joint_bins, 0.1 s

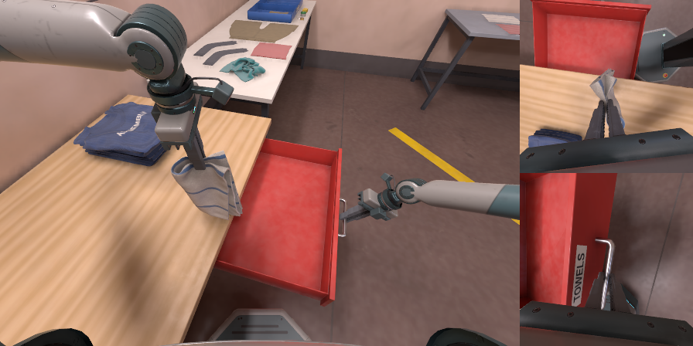R joints 69 63 -111 99 100 -31 37, 519 -331 698, 12 46 -88, -23 -85 -48, 14. L joints 111 37 -96 130 101 -85 1, 467 138 1072, 10 0 -99, -99 0 -10, 8. Torso joints 713. Base. Head 0 50. Camera 133 -1 1434, 64 0 -77, 0 -100 0

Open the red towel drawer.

128 129 129 128 129 128 126 1 128 128 128 128 128 128 128 8 128 128 128 128 128 128
